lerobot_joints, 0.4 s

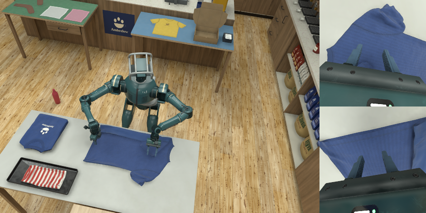R joints 89 38 -81 76 -92 98 128, 553 -233 880, 0 0 -100, -100 0 0, 47. L joints 106 48 -105 99 -107 64 60, 588 233 913, 55 -1 -84, 5 -100 5, 53. Torso joints 277. Base. Camera 1581 363 2618, -66 -7 -75, -19 98 7
{"right_j1.pos": 88.9, "right_j2.pos": 37.6, "right_j3.pos": -81.4, "right_j4.pos": 76.2, "right_j5.pos": -92.4, "right_j6.pos": 97.5, "right_j7.pos": 128.4, "right_grip.pos": 43, "left_j1.pos": 106.2, "left_j2.pos": 48.4, "left_j3.pos": -105.4, "left_j4.pos": 99.3, "left_j5.pos": -107.0, "left_j6.pos": 64.2, "left_j7.pos": 60.3, "left_grip.pos": 48, "t1.pos": 277.1, "forward.pos": 0.0, "left.pos": 0.0, "turn_left.pos": 0.0}

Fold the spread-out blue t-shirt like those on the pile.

{"right_j1.pos": 89.0, "right_j2.pos": 35.6, "right_j3.pos": -81.8, "right_j4.pos": 71.5, "right_j5.pos": -93.4, "right_j6.pos": 96.9, "right_j7.pos": 125.6, "right_grip.pos": 50, "left_j1.pos": 104.8, "left_j2.pos": 47.5, "left_j3.pos": -105.2, "left_j4.pos": 95.6, "left_j5.pos": -107.1, "left_j6.pos": 60.3, "left_j7.pos": 51.8, "left_grip.pos": 55, "t1.pos": 277.1, "forward.pos": -0.2, "left.pos": 0.1, "turn_left.pos": 0.0}
